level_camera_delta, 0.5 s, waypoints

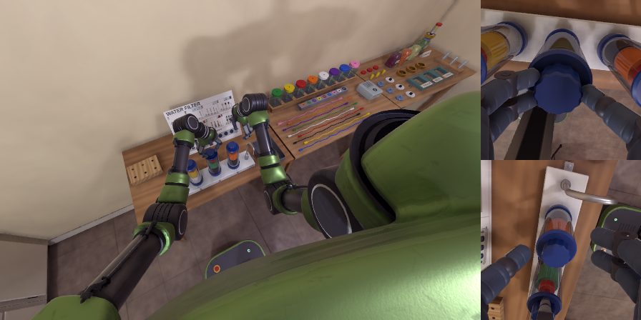R 3 693 560, 0 100 0, 70 1 -72, 54, tips 0 -36 146, 12 35 146, -12 35 147. L -145 751 482, -2 100 -1, 89 3 46, 35, tips 0 25 144, 12 -27 146, -12 -27 146. Base. Camera 1009, 0 87 50, 100 0 0

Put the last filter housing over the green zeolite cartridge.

R500500500500500500501t500500500i500500500m500500500 L500505498501565500486t500481494i500519494m500519495 B500500500
